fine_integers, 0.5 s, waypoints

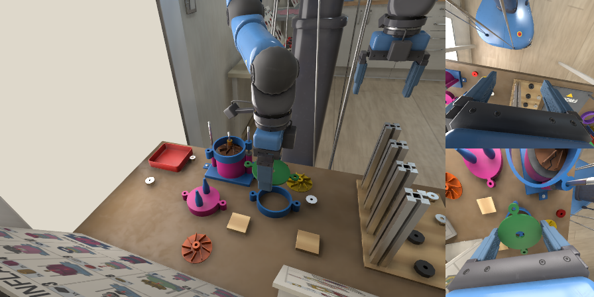R 447 -44 106, -1 0 -100, -100 1 1, 83. L 212 170 213, 0 0 -100, 0 100 0, 94. Base. Camera 830 22 462, -73 -33 -60, -36 93 -8
44690,-4370,10588,22108,-22247,-179,8327,21199,17021,21321,-2,31409,23,9400,0,0,0

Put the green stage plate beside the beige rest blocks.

45152,-3337,2388,22227,-22373,-295,8100,21179,17026,21286,-3,31417,6,9400,14,16,6
